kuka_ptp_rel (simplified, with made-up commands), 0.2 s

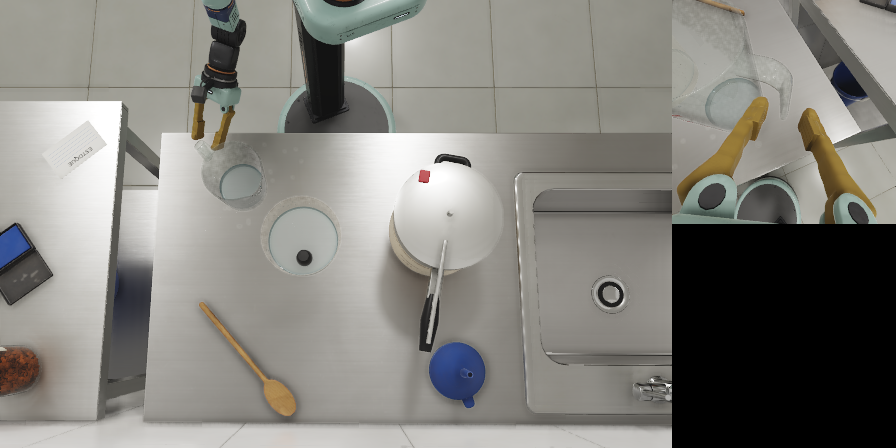R joints 87 59 120 -45 -50 17, 198 -356 94, 57 -53 -63, -79 -58 -22, 37. Torso joints 901. Camera 671 -249 1220, -18 6 -98, 37 93 -1

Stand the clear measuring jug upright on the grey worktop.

PTP_REL {A1 2.75, A2 -7.00, A3 7.77, A4 -2.30, A5 -0.52, A6 -0.72}
